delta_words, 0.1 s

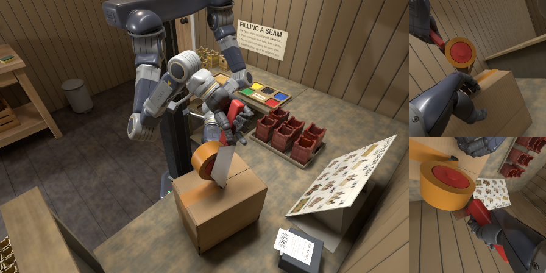R 86 392 420, 47 18 -86, 52 73 44, 0, tips 50 73 95, 24 54 124, 5 30 80, -9 27 77, -19 29 75. L -18 631 551, -15 80 -58, -14 56 81, 49, tips 14 -16 124, 21 -78 125, 4 -81 126, -13 -79 121, -27 -81 109. Base. Camera 862, -2 67 74, 100 3 0

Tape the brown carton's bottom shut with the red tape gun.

R right 29 down 6 away 13 tipnear 1t497517482i500498500m500499496r500499496l501499494 L left 1 down 11 tipaway 2 tipleft 1 close 15t500499500i500500500m500510499r500505500l500500500 B500500500
